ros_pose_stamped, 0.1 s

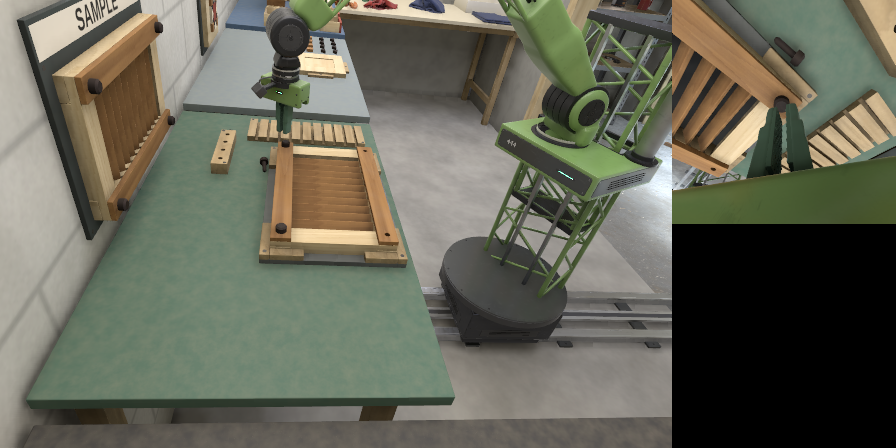R 907 -197 85, 0 0 -100, 56 -83 0, 8. Base. Camera 1304 724 564, -43 -67 -60, -88 47 11
pose: {position: {x: 0.9069, y: -0.1972, z: 0.0852}, orientation: {x: 0.957, y: 0.291, z: 0.001, w: 0.000}}
gripper: {position: 0.0081}
base: {forward: 0.0000, left: 0.0000, turn_left: 0.000}

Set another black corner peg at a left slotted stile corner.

pose: {position: {x: 0.9277, y: -0.2006, z: 0.0952}, orientation: {x: 0.919, y: 0.393, z: 0.001, w: 0.000}}
gripper: {position: 0.0190}
base: {forward: 0.0002, left: -0.0002, turn_left: 0.000}
